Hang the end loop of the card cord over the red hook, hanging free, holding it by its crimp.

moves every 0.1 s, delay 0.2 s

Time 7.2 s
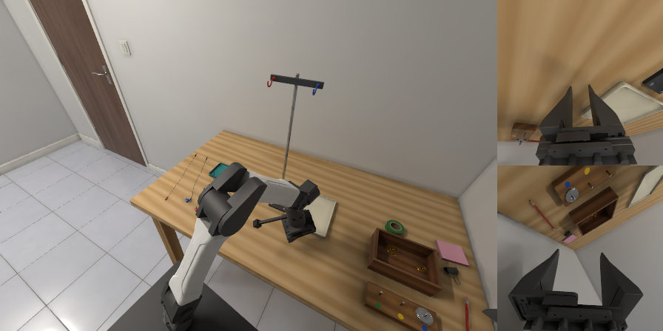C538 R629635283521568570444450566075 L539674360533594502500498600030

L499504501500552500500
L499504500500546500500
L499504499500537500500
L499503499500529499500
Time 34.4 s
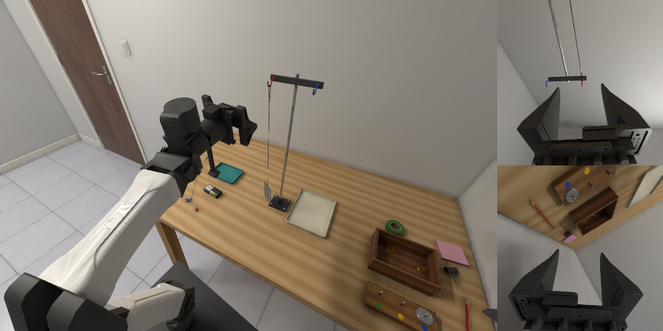C538 R629635283521568570444450566075 L499563380561485578421500561075

hold
hold
hold
hold
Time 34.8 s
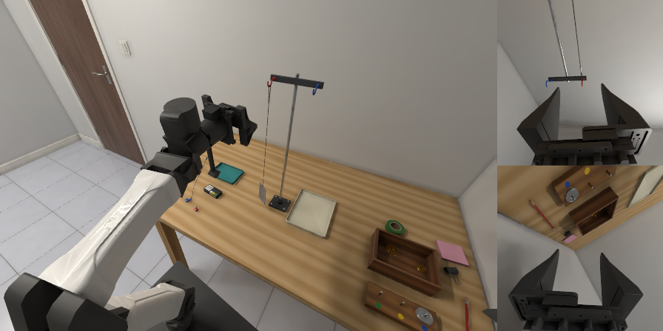C538 R629635283521568570444450566075 L499563380561485578421500561075

hold
hold
hold
hold
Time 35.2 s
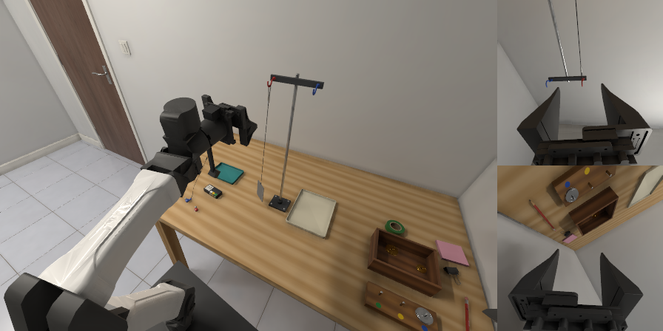C538 R629635283521568570444450566075 L499563380561485578421500561075

hold
hold
hold
hold
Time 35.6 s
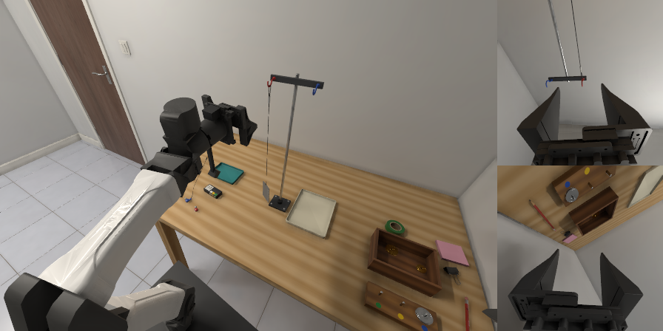C538 R629635283521568570444450566075 L499563380561485578421500561075

hold
hold
hold
hold
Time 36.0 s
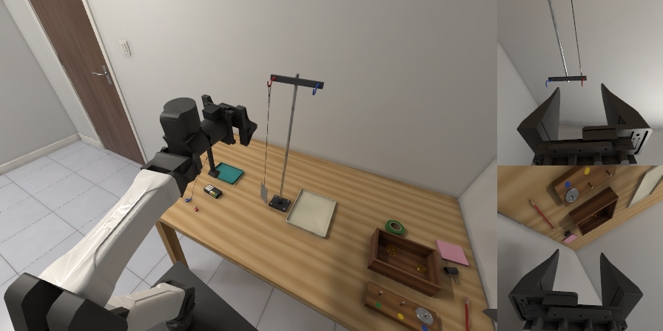C538 R629635283521568570444450566075 L499563380561485578421500561075

hold
hold
hold
hold
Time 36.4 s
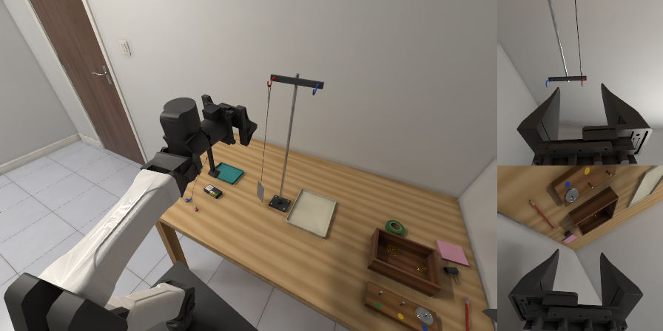C538 R629635283521568570444450566075 L499563380561485578421500561075

hold
hold
hold
hold
